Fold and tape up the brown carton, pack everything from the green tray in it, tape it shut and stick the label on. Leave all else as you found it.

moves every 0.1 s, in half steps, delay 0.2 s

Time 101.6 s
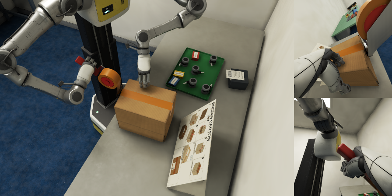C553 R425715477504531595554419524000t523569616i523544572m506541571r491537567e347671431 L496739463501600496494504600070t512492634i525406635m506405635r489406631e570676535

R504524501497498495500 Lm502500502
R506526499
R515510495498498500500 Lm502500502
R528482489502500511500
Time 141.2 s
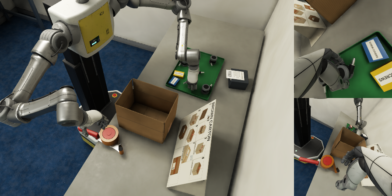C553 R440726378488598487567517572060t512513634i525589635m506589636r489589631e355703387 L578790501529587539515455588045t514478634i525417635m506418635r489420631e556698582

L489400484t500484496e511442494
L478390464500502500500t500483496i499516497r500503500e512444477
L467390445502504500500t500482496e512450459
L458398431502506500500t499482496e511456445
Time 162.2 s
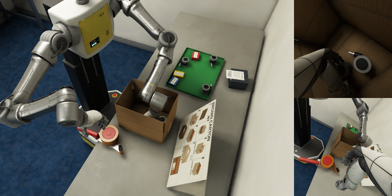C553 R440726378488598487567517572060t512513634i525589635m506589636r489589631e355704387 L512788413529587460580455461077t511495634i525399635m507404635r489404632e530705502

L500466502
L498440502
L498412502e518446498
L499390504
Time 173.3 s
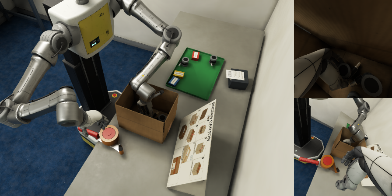C553 R440726378488598487567517572060t512513634i525589635m506589636r489589631e355704387 L504788436523589461546455424040t514477634i526417635m507424634r489426632e536702508

Lt498511500i499490500m500487501r500485500
Lt498510500i500491500m500488500r500486500
Li500495500
Li500499500
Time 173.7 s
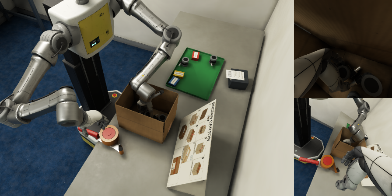C553 R440726378488598487567517572060t512513634i525589635m506589636r489589631e355704387 L504788436523589461546455424062t512488634i525408635m507412635r489412632e536702508

hold
Lt500501500
L498496502
hold
L500494502
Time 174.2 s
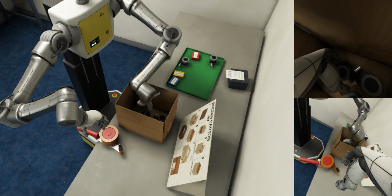C553 R440726378488598487567517572060t512513634i525589635m506589636r489589631e355704387 L504788436523589461546455424074t511494634i525404635m507404635r489403632e536702508

L500488502
L500466502
L499442504
L499416504
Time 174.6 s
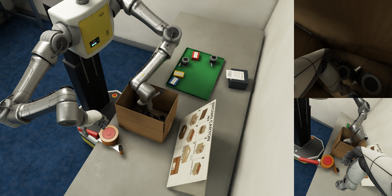C553 R440726378488598487567517572060t512513634i525589635m506589636r489589631e355704387 L504787436523589461546455424075t511495634i525404635m507404635r489403632e536701507

L498396502
L500382502e514424497
L500372502500498500500
L503368504502490500500
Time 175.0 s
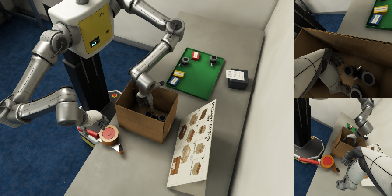C553 R440726378488598487567517572060t512513634i525589635m506589636r489589631e355704387 L504767436523589461546454424075t511494634i525404635m507404635r489403632e540691508

L508372511502478502500
L524384530505466503500
L543400551505456505500e528438547
L555426569505450505500
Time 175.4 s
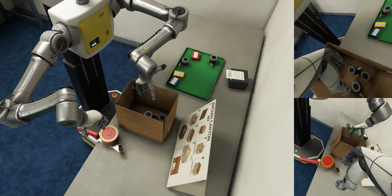C553 R440726378488598487567517572060t512513634i525589635m506589636r489589631e355704387 L506739438527589464555455429075t511495634i525404635m507404635r489403632e543674510

L559450582505448505500
L558470586505448503500
L554482587505448503500
L552490585507448505500e529490594
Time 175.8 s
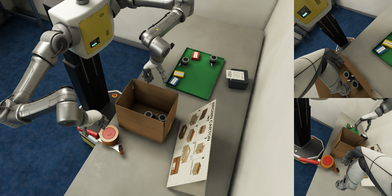C553 R440726378488598487567517572060t512513634i525589635m506589636r489589631e355704387 L518725453534591478578459452075t511495634i525404635m507404635r489403632e551664526

L549494584507448505500e522488591
L549500582505448505500e516490591
L547504582505448505500
L545506581505450503500
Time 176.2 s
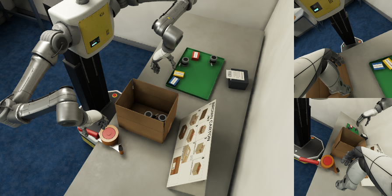C553 R440726378488598487567517572060t512513634i525589635m506589636r489589631e355704387 L529723472537593496592463485075t511495634i525404635m507404635r489403632e557661546

L545506581505450503500
L544510579505450505500
L544514579505450505500
L544518577505450503500e488496582
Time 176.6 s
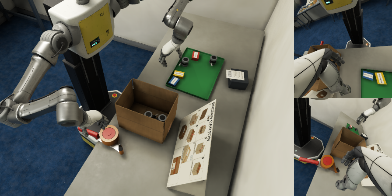C553 R440726378488598487567517572060t512513634i525589635m506589636r489589631e355704387 L538725488533594511593466516075t511495634i525404635m507404635r489403632e559660568

L544518577505450503500
L544520577505452503500
L544526579505450503500
L544532579505450503500
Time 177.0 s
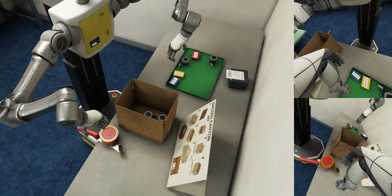C553 R440726378488598487567517572060t512513634i525589635m506589636r489589631e355704387 L548729507521594526579468552075t511495634i525404635m507404635r489403632e556659588

L542538577505450503500
L542544577505450503500
L542550577505450503500e475500550
L542558575505450503500
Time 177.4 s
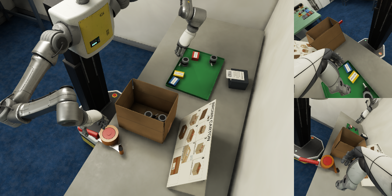C553 R440726378488598487567517572060t512513634i525589635m506589636r489589631e355704387 L557737524506593535554467577075t511495634i525404635m507404635r489403632e550660605

L540568576505452503500
L539582572505452503500
L536592566504450501500
L529604553504452501500
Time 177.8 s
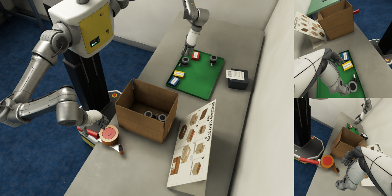C553 R440726378488598487567517572060t512513634i525589635m506589636r489589631e355704387 L566751541488592538523466591075t511495634i525404635m507404635r489403632e545661615

L520608539504458501500
L508570521502476500500
hold
hold
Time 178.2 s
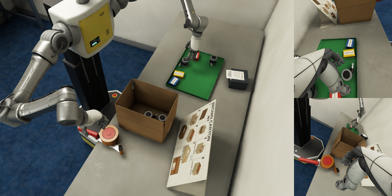C553 R441726378488598487567518572060t512513634i525589635m506589636r489589631e355704387 L571773551474590535493462592075t511495634i525404635m507404635r489403632e544669618

hold
hold
L500500500
L500518500e508506488
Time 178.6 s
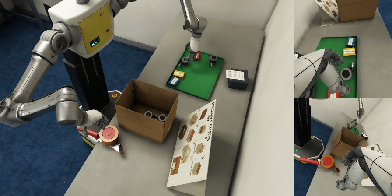C553 R440726378488598487567517572060t512513634i525589635m506589636r489589631e355704387 L571774551474590534492463592075t511495634i525404635m507404635r489403632e544670618

L498548500
L498564500
L498560500
L498548500
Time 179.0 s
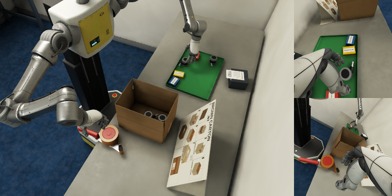C553 R440726378488598487567518572060t512513634i525589635m506589636r489589631e355704387 L571779551474590534492463592075t511495634i525404635m507404635r489403632e545672616

L498538502
L498526502
hold
L498500500
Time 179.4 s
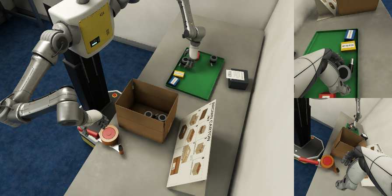C553 R440726378488598487567518572060t512513634i525589635m506589636r489589631e355704387 L572791551474590534492463592075t511495634i525404635m507404635r489403632e547680613

hold
hold
Lr500499499
hold
L498500500
hold
Lr500500501
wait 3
Lt501496500i500503500m500504500r500503500
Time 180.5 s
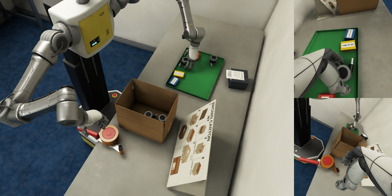C553 R440726378488598487567518572060t512513634i525589635m506589636r489589631e355704387 L572792551475591534492463592075t511495634i525404635m507404635r489404632e547681613

Lt501492500i500507500m500507500r500507500
Lt502490500i500509500m500510500r500510500
L498498500t502489500i500510500m500510500r500510500
Lt502489500i500510500m500510500r500510500
Lt500502500i500503500m500511500r500510500
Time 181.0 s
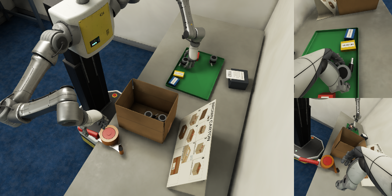C553 R441726378488598487567518572060t512513634i525589635m506589636r489589631e355704387 L571792551474590534492463592057t513486634i525412636m507413635r489412632e547681613

Lt500494499i499503499m500501499r500503500
Lt501484498i499506499m500501499
Lt502475496i499509498m500502498
Lt501479497i499510499m500505499
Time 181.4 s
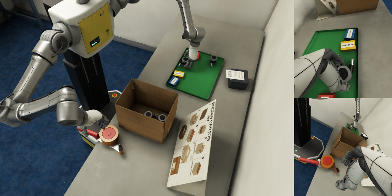C553 R440726378488598487567518572060t512513634i525589635m506589636r489589631e355704387 L571792551474590534492463592052t513485634i525416635m507417636r489421632e547681613

L498486500t501479496i499514498m499509498r500502500
L498464500t501480497
L496436499t501481497i498515498m500510498r500502500
L493412495t501480496i498514498e491448514
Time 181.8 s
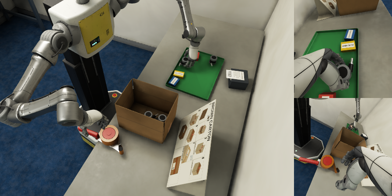C553 R441726378488598487567518572060t512513634i525589635m506589636r489589631e355704387 L571790551474590534492463592049t514480634i526416635m506416635r489421632e547680613

L475400478t501480496
L452400453500504502500t500481496i499514498r500502500
L432410434500512502500t500481496
L423422420500522502500t500481496
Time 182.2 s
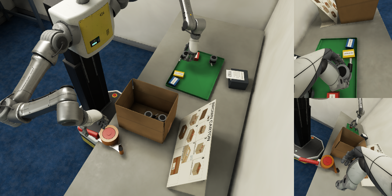C553 R440726378488598487567518572060t512513634i525589635m506589636r489589631e355704387 L568771548475591534492463593044t514478634i525417635m506419635r489422632e545670617

L417432413500530502500t500481496
L416440409500534500500t500481496e533494438
L418444406500536500500t499483496i498515497m500508498r500502500
L419446402500540502500t499484497r500503500
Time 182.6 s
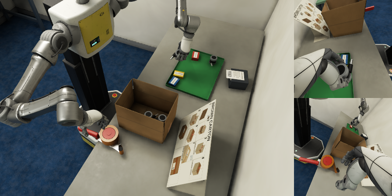C553 R440726378488598487567518572060t512513634i525589635m506589636r489589631e355704387 L551755530482590539509462592037t515474633i526420635m506421635r489424632e546665614

L423446399498542502500t499484497
L428446396498542502500t499484497m501507499
L432446395500540502500t498484496e529492372
L436446393500540500500t498484496e521490359
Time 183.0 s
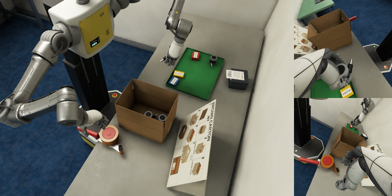C553 R440726378488598487567518572060t512513634i525589635m506589636r489589631e355704387 L535743508494590542536462585036t515474633i526420635m506422635r489427632e555665595

L440448392498540500500t498484496e509488360
L442452391498540502500t498484496
L440456392498538502500t498484496
L437462390498534500500t498484496
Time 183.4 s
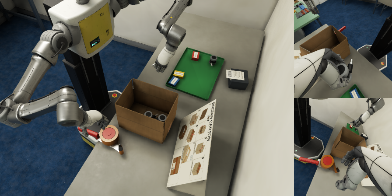C553 R440726378488598487567518572060t512513634i525589635m506589636r489589631e355704387 L523733487506590543558462572036t515474633i526420636m506422635r489427632e559662565

L429472392498530500500t498484496e464496360
L420484398498524500500t497484496e452496365
L414500405498516498500t497484496
L409516412t497484496
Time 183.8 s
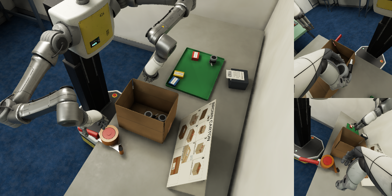C553 R440726378488598487567518572060t512513634i525589635m506589636r489589631e355704387 L508725459517590540577463552036t515474633i526420636m506422635r489427632e554661534

L430518436t497484496
L466510474t497484496
L496502499t497484496
L504500507t496484496
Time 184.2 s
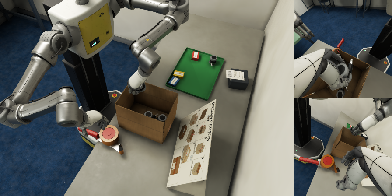C553 R440726378488598487567517572060t512513634i525589635m506589636r489589631e355704387 L491728442520590539579462548036t515474633i526420636m506422635r489427632e543663511

Lt496484496
Lt496484496
L498506500t496484496
L498544502t496484496e496522491
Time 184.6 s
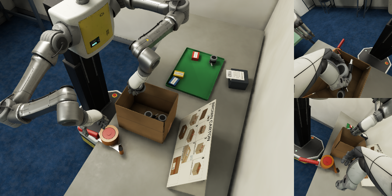C553 R441726378488598487567518572060t512513634i525589635m506589636r489589631e355704387 L491728442519591538579463549036t515474633i526420636m506422635r489427632e542664511

L501584504t496484496
L503602504t495484496
L500604502t495484496m501507498
L498604502t495484496
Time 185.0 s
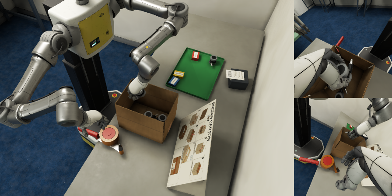C553 R440726378488598487567517572060t512513634i525589635m506589636r489589631e355704387 L491741442519590538579463549036t515474633i526420636m506422635r489427632e542669510

L499606504t495484496e488564490
L499602504t495484496e486558491
L499596504t495484496
L498582502t495484496
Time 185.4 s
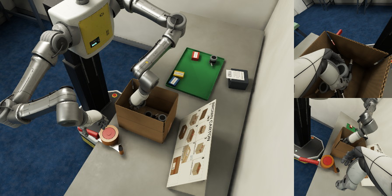C553 R440726378488598487567517572060t512513634i525589635m506589636r489589631e355704387 L491764442519590539579463549036t515474633i526421636m507422635r489427632e541683508

L500566502t494484496
L498550502t494484496
L499538504t494484496
L501530504t494484496
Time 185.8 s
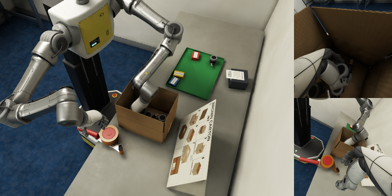C553 R440726378488598487567517572060t512513634i525589635m506589636r489589631e355704387 L491782442519590538579463549036t515474633i526421635m507422635r489427632e538695507

L500524502t494484496
L498512502t494484496
Lt494484496
Lt494484496
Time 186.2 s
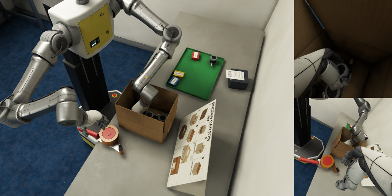C553 R440726378488598487567517572060t512513634i525589635m506589636r489589631e355704387 L491789442519590538579463549036t515474633i526421635m507422635r489427632e536700507

Lt494484496
Lt493485496
Lt493485496
L501498504t493484496
L503498504t493484496i497514497
Lt493484496
Lt493484496
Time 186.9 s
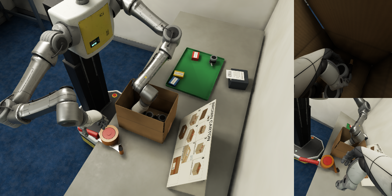C553 R440726378488598487567517572060t512513634i525589635m506589636r489589631e355704387 L491789442519591538579463549036t515474633i526421635m507422635r489427632e536701507

Lt493484496
Lt493484496
Lt496492498i499507499m500503499
L498496502t500499500i500501500m500501500
Lt500501500i500499500m500499500r500499500
hold
Lt500501500i499499500m500499500r500498500
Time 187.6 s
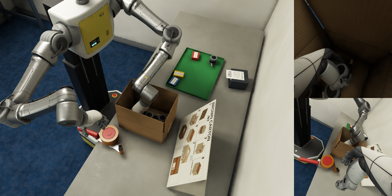C553 R440726378488598487567517572060t512513634i525589635m506589636r489589631e355704387 L491789442519591538579463549038t514475633i526420636m507422635r489427632e536701507

Lt500501500m500499500r500498500
Lt499505500i500496500m500494500r500495500
Lt498511500i499492499m500489499r500489500
Lt497515500i499488499m500486499r500486500
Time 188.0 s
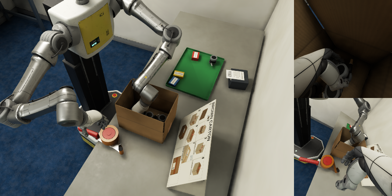C553 R440726378488598487567517572060t512513634i525589635m506589636r489589631e355704387 L491789442519591538579463549041t514477633i526418636m506420635r489425632e536701507

Lt497516500i499487499m500487499r500485500
Lt499508500i500493500m500493500r500488500
Li500499500m500498500
Lm500501501
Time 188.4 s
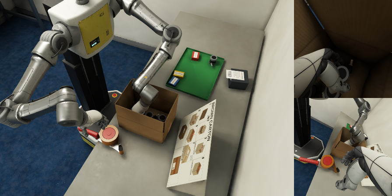C553 R440726378488598487567517572060t512513634i525589635m506589636r489589631e355704387 L491788442519591538579463549071t512492634i525405635m506405635r489410632e536701507

Lt500499500
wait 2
L501494504
L501492504
L498478502
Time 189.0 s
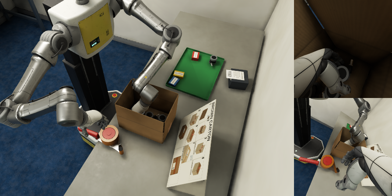C553 R440726378488598487567517572060t512513634i525589635m506589636r489589631e355704387 L491788442519591538579463549075t511494633i525404635m506404635r489403632e536701507

L498454502e505470493
L498426502e511450496
L498404502
L501388504
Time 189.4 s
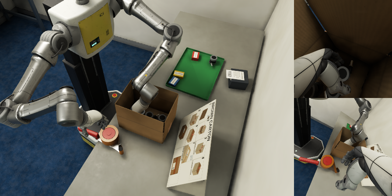C553 R440726378488598487567517572060t512513634i525589635m506589636r489589631e355704387 L491785442519591538579463549075t511494633i525404635m506404635r489403632e538697507

L500374502
L505372507502498500500e511424506
Re504502499 L515374515502492498500e516418517
L537390533501486496500e527426542
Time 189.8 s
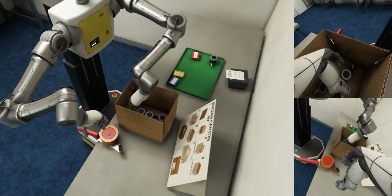C553 R440726378488598487567517572060t512513634i525589635m506589636r489589631e355704387 L491760442519591537579463549075t511494633i525404635m506404635r489403632e542683509

L564412554501480496500e538438570
L586432573501474494500
L594448581498472492500
L596460583498470490500
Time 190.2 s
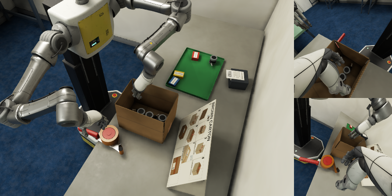C553 R440726378488599488567517572060t512513634i525589635m506589636r489589631e355704387 L499736449518590539573461556075t511494633i525404635m506404635r489403632e548666519

L596472583500468490500e525466605
L597480585500468490500
L599486586500466490500
L599496588500466490500
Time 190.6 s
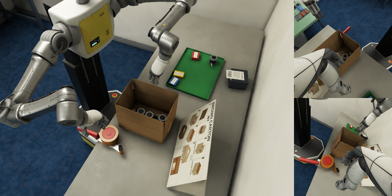C553 R440726378488598487567517572060t512513634i525589635m506589636r489589631e355704387 L517728464516590541558458570075t511494633i525404635m506404635r489403632e556658544

L598504591500466488500
L595514589500464488500e495498599
L593522587500464488500e491502589
L593528587498464488500e488510584
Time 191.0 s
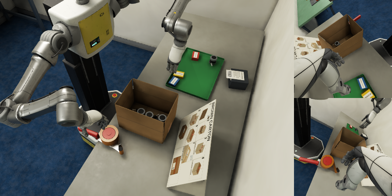C553 R440726378488598487567517572060t512513634i525589635m506589636r489589631e355704387 L541726485511589544532455584075t511494633i525404635m506404635r489403632e558655569

L593536585498466488500e486512580
L591542586500466488500e485514568
L590544584500466488500e486518560
L592544582498466488500e486516550
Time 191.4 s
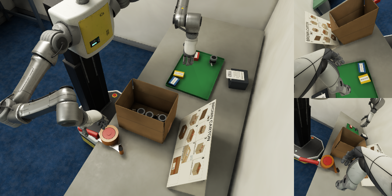C553 R440726378488598487567517572060t512513634i525589635m506589636r489589631e355704387 L562733504506589545504455589075t511494633i525404635m506404635r489403632e555656589

L592546582498468488500
L591546580498470488500
L591546578498470488500
L591550576498472488500
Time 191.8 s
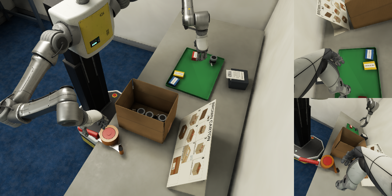C553 R440726378488598487567517572060t512513634i525589635m506589636r489589631e355704387 L582743522501589545477457587074t511494633i525404635m506404635r489403632e551660602

L593552575500474490500
L590556574500478490500e504528499
L588560572498482492500e508530490
L580570565499488494500
